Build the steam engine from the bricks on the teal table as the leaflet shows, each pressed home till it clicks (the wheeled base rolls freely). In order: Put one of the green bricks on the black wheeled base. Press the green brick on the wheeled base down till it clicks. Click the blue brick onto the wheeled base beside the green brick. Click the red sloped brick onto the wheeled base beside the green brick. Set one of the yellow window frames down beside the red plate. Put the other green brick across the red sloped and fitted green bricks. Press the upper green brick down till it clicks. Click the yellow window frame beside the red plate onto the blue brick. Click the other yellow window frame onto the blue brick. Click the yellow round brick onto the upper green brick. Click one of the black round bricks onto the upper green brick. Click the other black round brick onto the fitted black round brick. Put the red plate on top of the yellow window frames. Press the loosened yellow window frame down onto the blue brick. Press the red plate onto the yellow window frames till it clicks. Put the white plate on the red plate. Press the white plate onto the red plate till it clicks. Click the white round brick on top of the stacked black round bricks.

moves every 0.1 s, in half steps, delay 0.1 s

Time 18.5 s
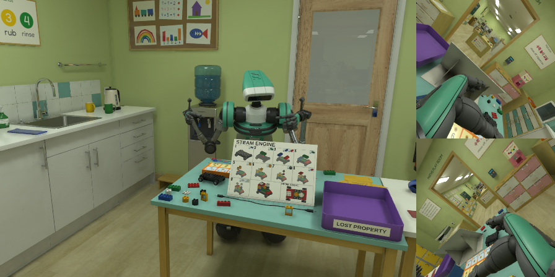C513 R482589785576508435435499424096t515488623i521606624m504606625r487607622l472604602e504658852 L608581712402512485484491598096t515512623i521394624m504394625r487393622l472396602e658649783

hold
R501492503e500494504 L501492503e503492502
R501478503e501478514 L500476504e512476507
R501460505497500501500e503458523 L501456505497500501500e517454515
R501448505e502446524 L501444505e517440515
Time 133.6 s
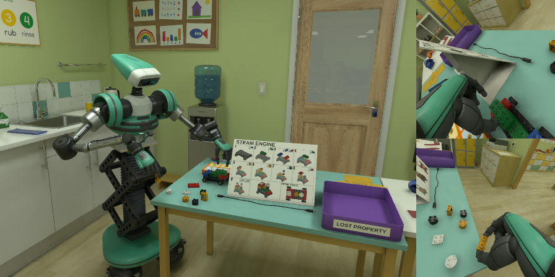C513 R441632617537590524553501415015t515526624i516567625m506545562r490543556l478542551e325604631 L520634672500600499428501570033t515487625i515422625m506457574r490459566l479461559e485611769

R561520594501488498500 L474500513498540503500
R555522597501486498500 L477500512499538502500
R544526600501486498500 L481502510499538502500
R535532599502484497500 L486502508498540503500
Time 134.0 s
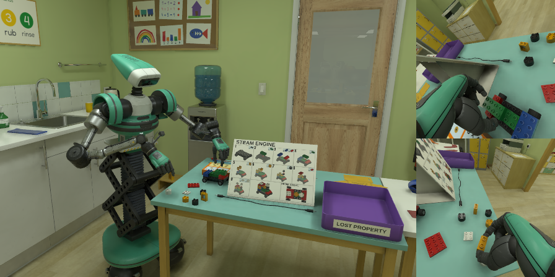C513 R455637639535589528563500422015t515526624i516567625m506545562r490543556l478542551e341618636 L514635675498600499454500589032t515486625i515421625m506457575r490459566l479461559e486610777

R529542589502482497500 L493502505498540503500
R527552573501482498500 L496502502498538503500
R518552545501488498500 L503502499501538503500
R508544518501492498500 L508502498501540503500
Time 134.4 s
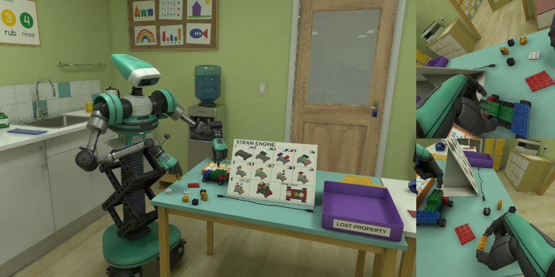C513 R461645656533589533571500429015t515526624i516567625m506545562r490543556l478542551e345623641 L513635675496600498477501597032t515486625i515421625m506457575r490459566l479461559e487608778

R502526504 L510502494501540503500
L513504494499538502500
L518504492499538502500
R498498499 L520504493501540503500
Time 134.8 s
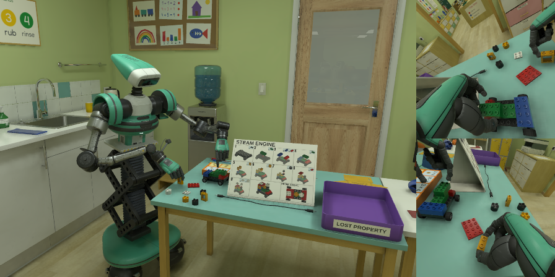C513 R462651658532588534573500432015t515526624i516567625m506545562r490543556l478542551e345624643 L515636674494600500505501600032t515486625i515421625m506457575r490459566l479461559e489606773

L517504491501540503500
L514506492502538501500
L511510497502532501500
L505512499502526501500
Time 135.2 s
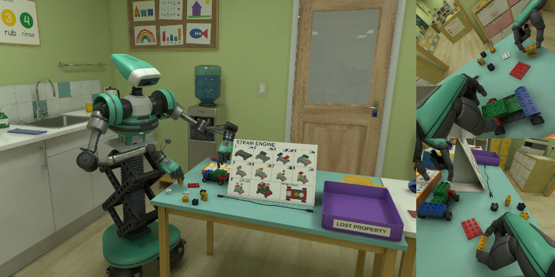C513 R462651658532588534573500432015t515526624i516567625m506545562r490543556l478542551e345624643 L518637673492600502533501594032t515486625i515421625m506457575r490459566l479461559e491604764

L503510499500514500500
hold
L500500500500500500500
hold
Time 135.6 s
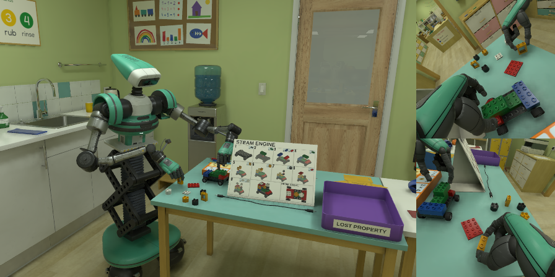C513 R461651658532588534573500432015t515526624i516567625m506545562r490543556l478542551e345624643 L519639673492600503544501590032t515486625i515421625m506457575r490459566l479461559e491603760

hold
R500508500502498501500
R500516500
R500516500
R497510501499500502500
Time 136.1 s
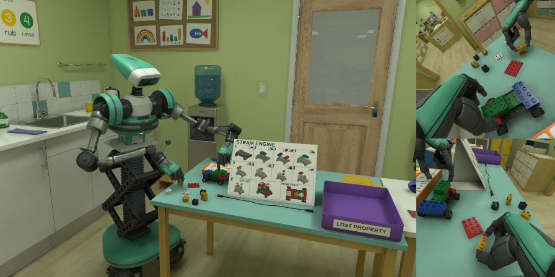C513 R461653658531588535574501433015t515526624i516567625m506545562r490543556l478542551e345624643 L519639673492600503544501590032t515486625i515421625m506457575r490459566l479461559e491603760

R500506500
R500504500
R500502500
hold
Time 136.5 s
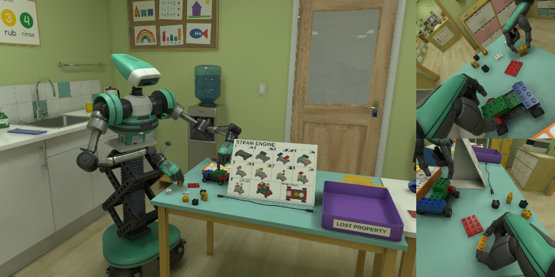C513 R461654658531589535574501433015t515526624i516567625m506545562r490543556l478542551e344624644 L519639673492600503544501590032t515486625i515421625m506457575r490459566l479461559e491603760

hold
Rt501510498i501490498
Rt500499500i500499500
R500498500i500501500
R500496500t500499500i500501500
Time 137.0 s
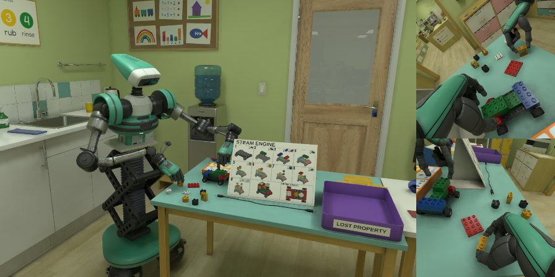C513 R461654658531589535574501433016t515526624i516568626m506545562r490543556l478542551e344624644 L519639673492600503544501590032t515486625i515421625m506457575r490459566l479461559e491603760

Rt500499500i500502500
R500492500t500498500i500502500e501496491
R500478500t500492500i500508500m500499504r500498503l500499503
R500460500i500507500m500498507r500499503
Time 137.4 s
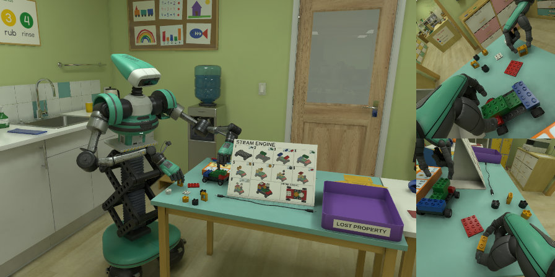C513 R461654658531589535574501433019t515524624i515571626m506545562r490543556l478542551e345624643 L519639673492600503544501590032t515486625i515421625m506457575r490459566l479461559e491603760

R500450500m500498507r500498506l501498506
R499452502m500500506r500499504
R499470502m500500505l500500503
Rr500500502l500500502
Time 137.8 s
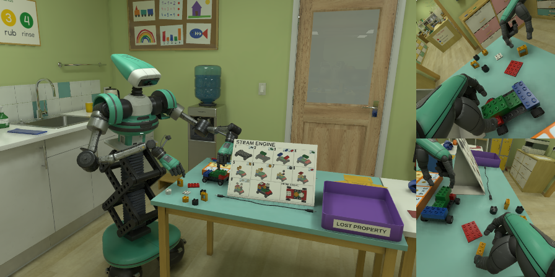C513 R461644658531589535574501433029t515516624i515577626m506543571r490541562l479539557e347623640 L519639673492600503544501590032t515486625i515421625m506457575r490459566l479461559e492603760

Rm500500502r500500502
Rr500500502
Rr500500502l501500501
Rt515506501i500510500m500500506r500500502
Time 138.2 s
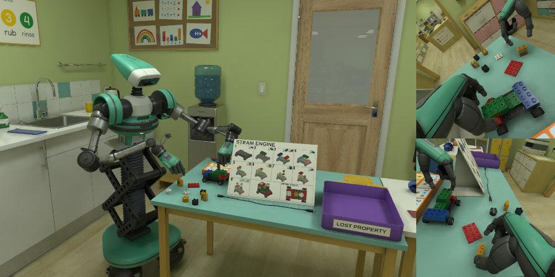C513 R461643658531589535574501433029t515516624i515577626m506543574r490541565l479539559e347623640 L519639673492600503544501590032t515486625i515421625m506457575r490459566l479461559e491603760

Rt541528493i503534494m498511531r500499516l501498505
Rt551550477i506549484m497553550r496523548l497506528
Rt534564461i508545479m498597527r492574548l488540544
Rt496563455i508529480m500594492r492602510l476573524
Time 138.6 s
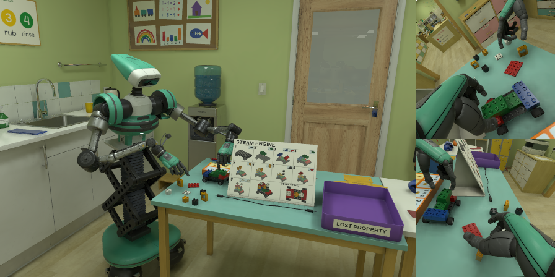C513 R461643658531589535574501433030t566553611i520620616m503576622r488550604l481542580e347623640 L519639673492600503544501590032t515486625i515421625m506457575r490459566l479461559e491603760

Rt485540470i505515487r497576482l485574495
Rt491516487i502504496m501511492r501524487l495539486
Rt499501500i498493507m500492507r501502499l500510492
Rt499485510i492462525m499452521r501478514l501493505
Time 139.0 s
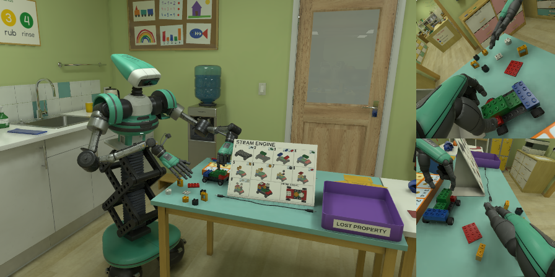C513 R461643658531589535574501433027t559602575i526640601m504648607r483638603l459617591e347623640 L519639673492600503544501590032t515486625i515421625m506457575r490459566l479461559e491603760

Rt489471514i491430526m500411499r504429510l507462514
Rt477460508i495426514m502414465r506408474l515429495
Rt468457495i500448500m503450450r505435452l516435466
Ri501476496r502477456l504465461
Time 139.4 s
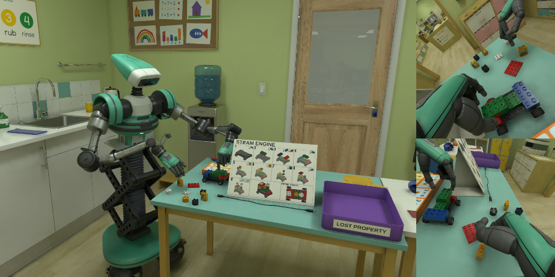C513 R461643658531589535574501433000t541568588i516564628m505550596r488549597l473557597e347623640 L519639673492600503544501590032t515486625i515421625m506457575r490459566l479461559e491603760

Rr501497481
Rt495495498i500495499m500500496l503500491
R500496500498500499500t497498499r501500498l502500495
R505480503492498498500r500500499
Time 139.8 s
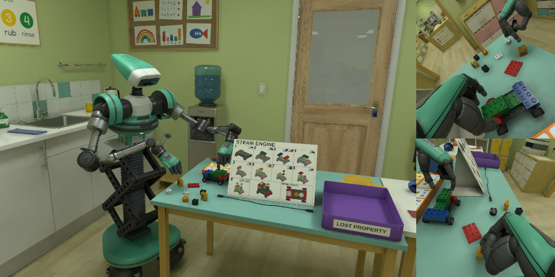C513 R461643658531589535574501433000t522545581i517549625m506544575r490540567l477539562e347623640 L519639673492600503544501590032t515486625i515421625m506457575r490459566l479461559e491603760

R513464510486496496500t499499499
R535460523477494496500
R559466537471492495500
R578476545470492492500
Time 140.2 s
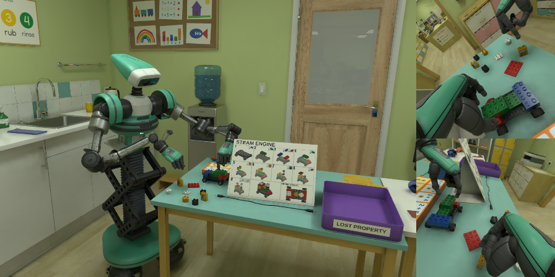C513 R468636662533592522576488437000t521544580i517546624m506544574r490540566l478539560e357624641 L519639673492600503544500590032t515486625i515421625m506457575r490459566l479461559e491603760

R585484549473492491500
R588494551473494491500e590502529
R588502551473494491500e584498530
R587510549474492489500e575496534
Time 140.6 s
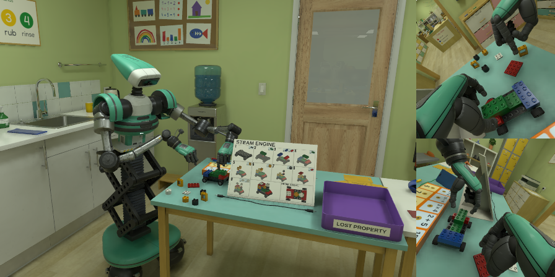C513 R484635670537593507578473444000t521544580i517546624m506544574r490540566l478539560e372625646 L519639673492600503544501590032t515486625i515421625m506457575r490459566l479461559e491603760

R581520547472492488500e563496535 L499500502
R566530538472492488500
R546538529475492488500
R523536516483494490500
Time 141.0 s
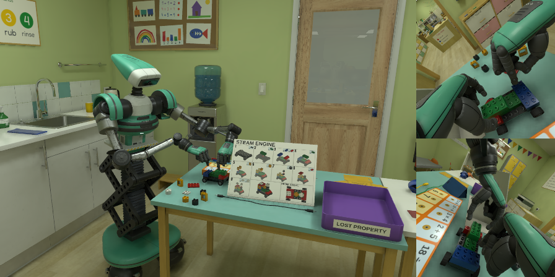C513 R501640679545589490579456457000t521544580i517546624m506544574r490540566l478539560e386624654 L519639673492600503544501590032t515486625i515421625m506457575r490459566l479461559e491603760

R506532506491498495500
R500518500
hold
hold
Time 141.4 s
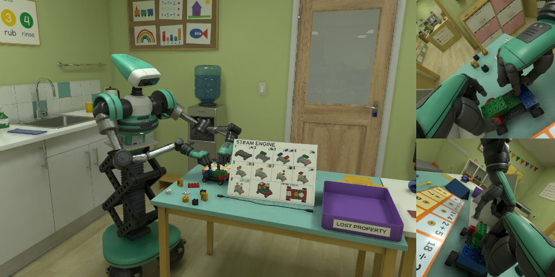C513 R502644680547587487578452459000t521544580i517546624m506544574r490540566l478539560e386625655 L519639673492600503544501590032t515486625i515421625m506457575r490459566l479461559e491603760

hold
R501504498 L498516496
R502508497 L497534494
R504510498 L498538496
R504508498 L501528498499500497500
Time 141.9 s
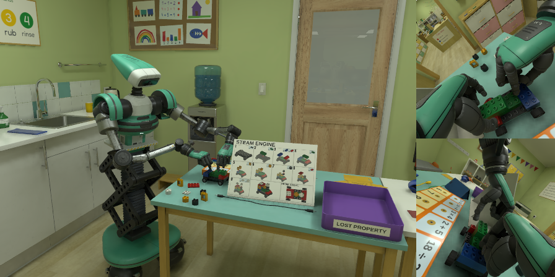C513 R502645679547588487578452459000t521544580i517546624m506544574r490540566l478539560e386625655 L519642672492600503544501590032t515486625i515421625m506457575r490459566l479461559e491604759

R503510499 L500514500
R500510500
hold
hold
